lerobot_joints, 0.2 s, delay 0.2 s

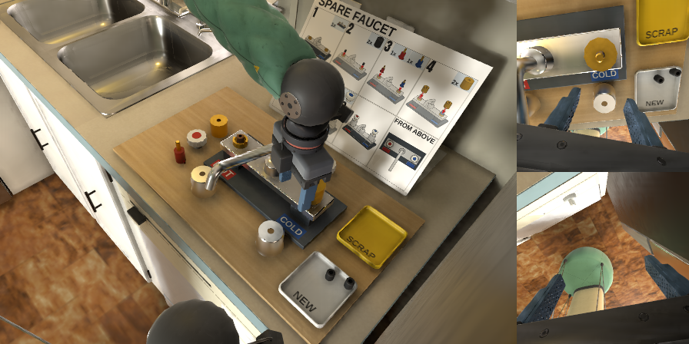R joints -7 27 -11 132 28 -115 29, 467 -276 981, 0 0 -100, 0 -100 0, 110. L joints 85 17 -108 93 -97 71 -109, 737 -89 1055, 0 0 -100, -13 -99 0, 60. Torso joints 943. Base. Camera 451 -398 1575, 37 54 -75, 85 -53 3
{"right_j1.pos": -7.4, "right_j2.pos": 27.3, "right_j3.pos": -11.3, "right_j4.pos": 131.9, "right_j5.pos": 27.5, "right_j6.pos": -115.2, "right_j7.pos": 28.8, "right_grip.pos": 100, "left_j1.pos": 84.6, "left_j2.pos": 17.0, "left_j3.pos": -107.5, "left_j4.pos": 93.1, "left_j5.pos": -96.9, "left_j6.pos": 71.2, "left_j7.pos": -109.2, "left_grip.pos": 55, "t1.pos": 943.3, "forward.pos": 0.0, "left.pos": 0.0, "turn_left.pos": 0.0}

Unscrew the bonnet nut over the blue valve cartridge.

{"right_j1.pos": -7.5, "right_j2.pos": 27.3, "right_j3.pos": -11.3, "right_j4.pos": 132.1, "right_j5.pos": 27.5, "right_j6.pos": -115.2, "right_j7.pos": 28.8, "right_grip.pos": 100, "left_j1.pos": 84.6, "left_j2.pos": 16.0, "left_j3.pos": -107.5, "left_j4.pos": 86.3, "left_j5.pos": -95.0, "left_j6.pos": 70.6, "left_j7.pos": -140.2, "left_grip.pos": 55, "t1.pos": 943.4, "forward.pos": 0.0, "left.pos": 0.0, "turn_left.pos": 0.0}
